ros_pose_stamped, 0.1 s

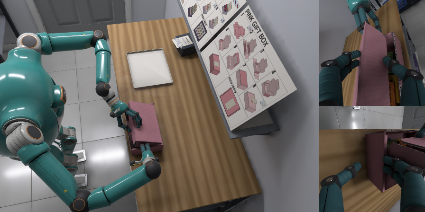R 517 -293 891, 0 59 -81, 0 81 59, 46, tips 0 -32 145, 12 31 147, -12 31 147. L 482 -165 948, 50 -70 -51, -71 0 -70, 48, tips 0 33 145, 12 -31 147, -12 -34 147. Base. Camera 412 -733 2120, 16 49 -86, 98 -21 7
right_pose: {position: {x: 0.5175, y: -0.2928, z: 0.8911}, orientation: {x: -0.001, y: 0.951, z: 0.310, w: 0.000}}
right_gripper: {position: 0.0460}
right_thumb: {thumb_x: 0.0000, thumb_y: -0.0319, thumb_z: 0.1453}
right_index: {index_x: 0.0115, index_y: 0.0313, index_z: 0.1468}
right_middle: {middle_x: -0.0115, middle_y: 0.0311, middle_z: 0.1468}
left_pose: {position: {x: 0.4819, y: -0.1648, z: 0.9484}, orientation: {x: -0.505, y: 0.707, z: -0.496, w: 0.000}}
left_gripper: {position: 0.0483}
left_thumb: {thumb_x: 0.0000, thumb_y: 0.0326, thumb_z: 0.1455}
left_index: {index_x: 0.0115, index_y: -0.0313, index_z: 0.1468}
left_middle: {middle_x: -0.0115, middle_y: -0.0344, middle_z: 0.1473}
base: {forward: 0.0000, left: 0.0000, turn_left: 0.000}

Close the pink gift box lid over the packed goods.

right_pose: {position: {x: 0.5174, y: -0.2933, z: 0.8826}, orientation: {x: 0.002, y: 0.954, z: 0.299, w: -0.004}}
right_gripper: {position: 0.0312}
right_thumb: {thumb_x: 0.0000, thumb_y: -0.0314, thumb_z: 0.1453}
right_index: {index_x: 0.0115, index_y: 0.0226, index_z: 0.1458}
right_middle: {middle_x: -0.0115, middle_y: 0.0248, middle_z: 0.1466}
left_pose: {position: {x: 0.4790, y: -0.1656, z: 0.9370}, orientation: {x: -0.516, y: 0.704, z: -0.488, w: -0.008}}
left_gripper: {position: 0.0362}
left_thumb: {thumb_x: 0.0000, thumb_y: 0.0255, thumb_z: 0.1444}
left_index: {index_x: 0.0115, index_y: -0.0257, index_z: 0.1458}
left_middle: {middle_x: -0.0115, middle_y: -0.0269, middle_z: 0.1458}
base: {forward: 0.0001, left: -0.0002, turn_left: 0.000}
